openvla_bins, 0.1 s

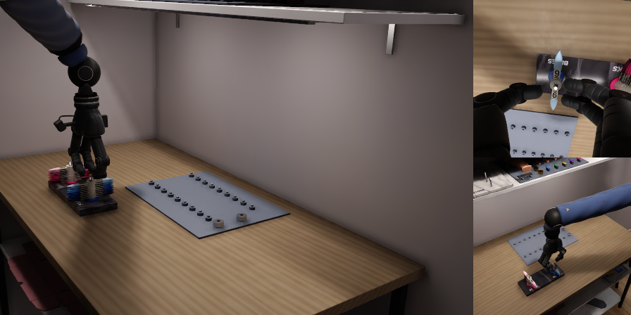R -368 47 1347, 0 97 25, -62 -19 76, 31, tips 0 -27 158, 15 26 160, -15 26 160. Base. Camera 534, 3 -96 -29

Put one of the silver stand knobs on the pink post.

143 129 123 131 116 126 51 128 128 128 128 128 128 128 128 128 128 128 128
